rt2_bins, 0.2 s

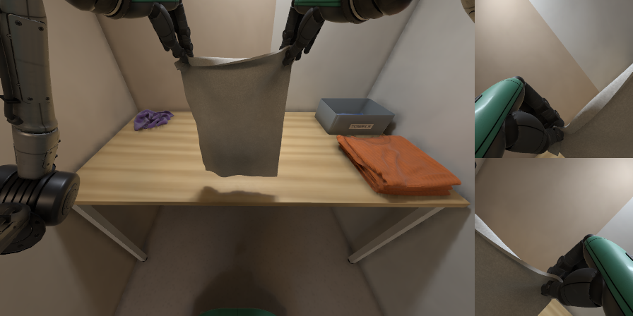R 533 -104 442, 48 17 -86, 81 30 51, 0, tips 17 41 126, 22 54 127, 2 48 124, -13 47 121, -28 49 109. L 535 108 447, 48 -17 -86, -81 29 -51, 0, tips 12 -39 125, 19 -52 126, 3 -51 128, -13 -47 122, -28 -49 109. Base. Head 0 34. Camera 143 0 504, 75 0 -66, 0 -100 0

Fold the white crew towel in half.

0 119 129 126 127 131 126 255 128 128 128 128 128 128 128 128 128 128 128 128 128 128 128 119 129 126 129 132 128 255 128 128 128 128 128 128 128 128 128 128 128 128 128 128 128 128 128 128 128 128
